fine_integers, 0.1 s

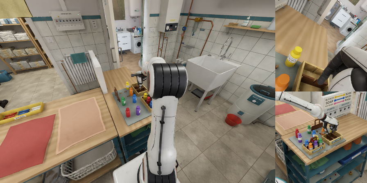R 680 -250 102, 6 -1 -100, 97 -25 6, 15, tips 21 39 176, 22 90 177, 9 62 97, -14 59 84, -31 58 75. Base. Camera 17 116 670, 67 -35 -65, -46 -89 0
68032,-24955,10219,24436,19006,721,1546,2127,3924,17610,2211,8972,17698,928,6228,9665,-1360,5865,8367,-3124,5816,7488,0,0,0

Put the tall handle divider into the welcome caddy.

68237,-23045,11624,25504,17452,543,2456,2127,3424,17610,2176,9807,17782,928,6228,9965,-1364,5719,9062,-3024,5616,8188,5,1,-1
